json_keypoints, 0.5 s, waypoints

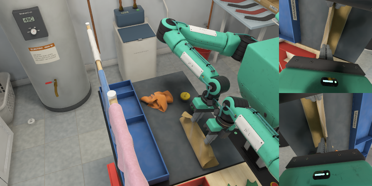R 440 -18 99, 34 -2 -94, 94 -1 34, 7. L 440 101 98, 35 -1 -94, -94 1 -35, 2. Base. Camera 831 517 923, -17 -68 -71, -95 29 -5
{"right": {"points": [399.1, -16.1, 211.4, 427.4, -18.1, 94.1, 452.7, -18.3, 103.2]}, "left": {"points": [398.7, 102.2, 210.4, 430.0, 101.0, 94.1, 450.6, 100.9, 101.7]}, "base": [0.0, 0.0, 0.000]}

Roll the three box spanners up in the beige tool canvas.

{"right": {"points": [365.7, -15.9, 190.3, 394.2, -18.1, 73.1, 418.4, -18.2, 81.8]}, "left": {"points": [365.4, 102.7, 188.6, 397.3, 101.5, 72.4, 416.1, 101.4, 79.3]}, "base": [-0.1, 0.0, 0.000]}
